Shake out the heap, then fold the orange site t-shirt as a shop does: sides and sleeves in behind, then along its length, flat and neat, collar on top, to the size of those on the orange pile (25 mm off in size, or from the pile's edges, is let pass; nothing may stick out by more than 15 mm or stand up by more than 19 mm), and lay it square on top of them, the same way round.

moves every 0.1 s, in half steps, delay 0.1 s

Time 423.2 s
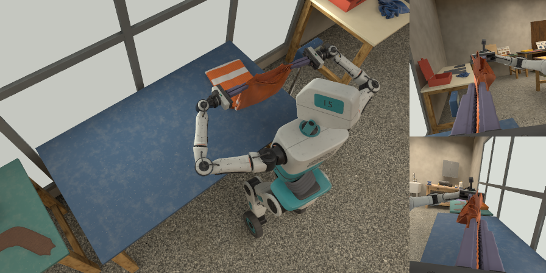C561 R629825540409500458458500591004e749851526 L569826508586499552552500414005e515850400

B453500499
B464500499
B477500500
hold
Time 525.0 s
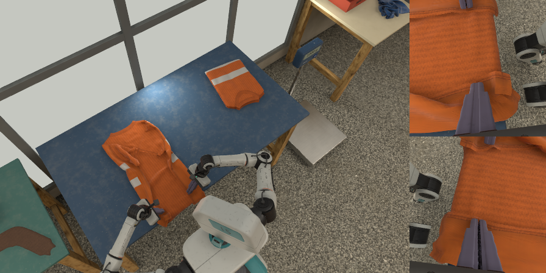C561 R492920401466590473438500578002e588875429 L457920374535590527562500421000e410874286

R496482495 L508482507
R494482494 L509482508
R492486493 L511486509
R495492497 L508492507
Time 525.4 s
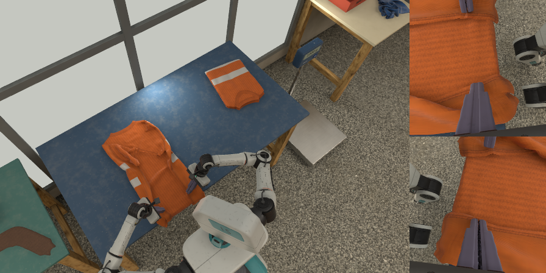C561 R491917400466590473438500578002e586874429 L459916375535590527562500421000e410874289

hold
hold
hold
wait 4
L500504500
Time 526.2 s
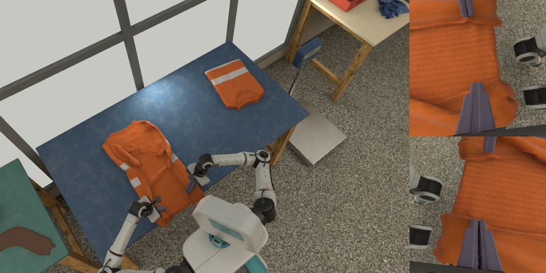C561 R491916400466590473438500578002e586874429 L460916376535590527562500421000e410873289

L500506500
L500506500
L500506500
L500508500
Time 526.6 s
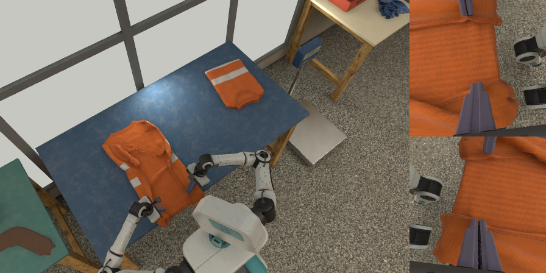C561 R491916400466590473438500578002e586874429 L460917376535590527562500421000e410874289

L500508500
L500508500
L500506500
L500506500
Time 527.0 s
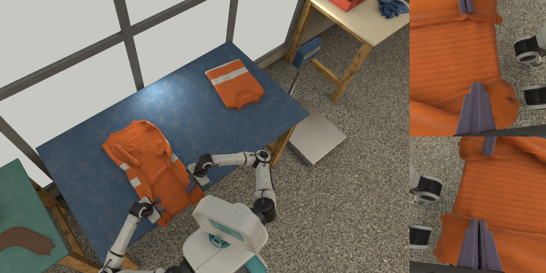C561 R491916400466590473438500578002e586874429 L460919376535590527562500421000e411875289

L500506500
L500508500
L498508499
L498506499
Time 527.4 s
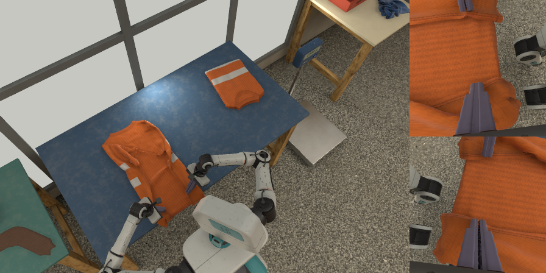C561 R491916400466590473438500578002e586874429 L460920376535590527562500421000e411875288

L500506500
L500500500
hold
hold
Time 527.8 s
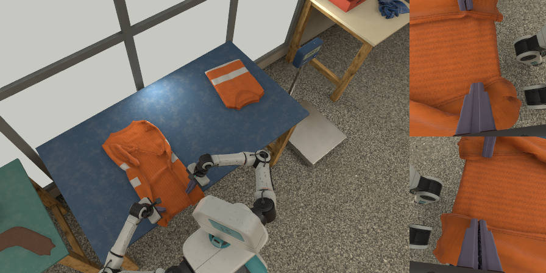C561 R491916400466590473438500578002e586874429 L460920376535590527562500421000e411875288

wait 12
R498500499 L503500502
L505500503
R497502496 L507500504
R497502496 L509502505
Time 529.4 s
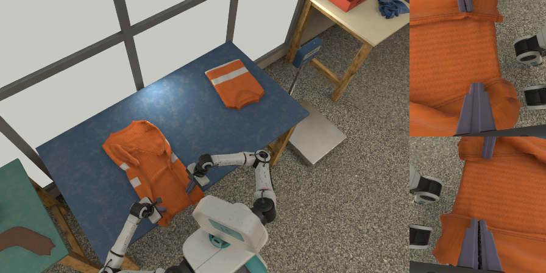C561 R490916400466590473438500578002e585874429 L461920376535590527562500421000e411875289

R496502495 L509502505
R496502495 L510500506
R496502495 L510500506
R497502494 L512500507
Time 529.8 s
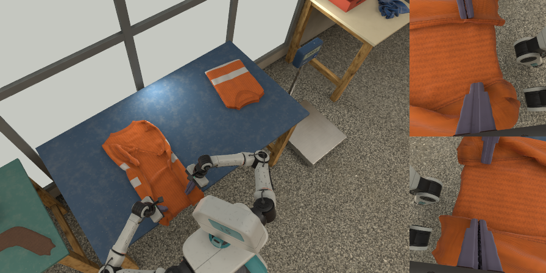C561 R489917399466590473438500578002e584874429 L463920377535590527562500421000e411876291

R497502494 L512500507
R497502494 L512500507
R496502495 L510500506
R496504495 L510500506
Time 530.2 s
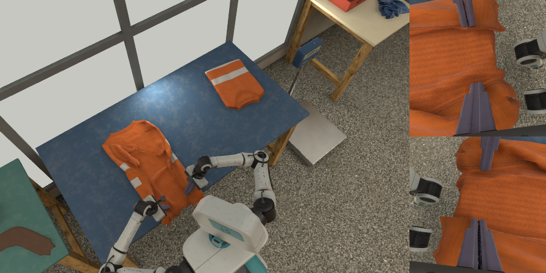C561 R488917397466590473438500578002e583875429 L465920379535590527562500421000e412877294

R496504495 L512502507
R497502494 L512502507
R496500495 L510500506
R496502495 L509500505
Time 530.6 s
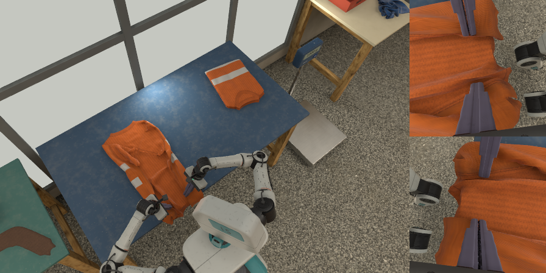C561 R488918396466590473438500578002e582875429 L468920380535590527562500421000e412877296

R497502496 L509500505
R497502496 L509502505
R497500496 L509502505
R497500496 L507500504
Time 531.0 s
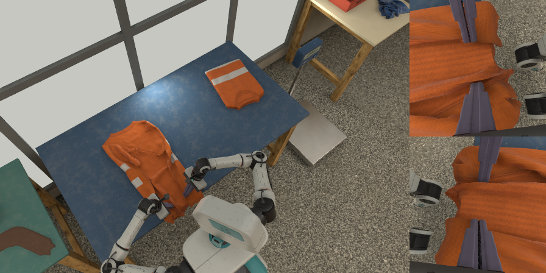C561 R487918395466590473438500578002e581875429 L470920381535590527562500421000e413878298

hold
hold
hold
hold
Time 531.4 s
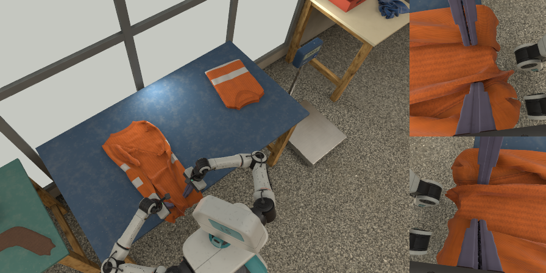C561 R487918395466590473438500578002e581875429 L470920381535590527562500421000e413878298

hold
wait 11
R500502500 L499500497
L496502495
L493502496
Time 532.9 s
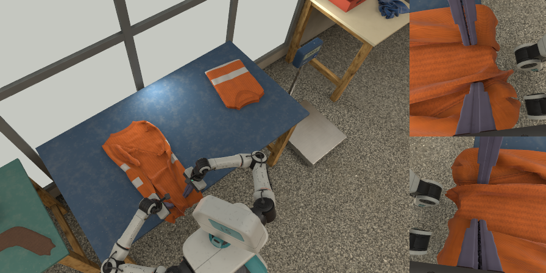C561 R487918395466590473438500578002e581876429 L469920381535590527562500421000e413877297

L491500495
R500502500 L490500494
L490500494
L490500494
